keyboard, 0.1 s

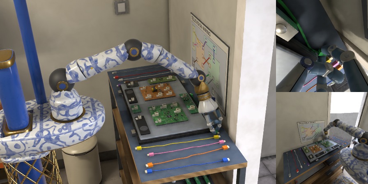R 289 1038 1466, 27 90 -34, 52 -44 -74, 20, tips 0 29 103, 9 2 147, -14 7 151. Base. Camera 1053, -3 49 87, 100 6 0

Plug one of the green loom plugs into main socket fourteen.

> x15 index 0 1 0 middle 0 -1 -1
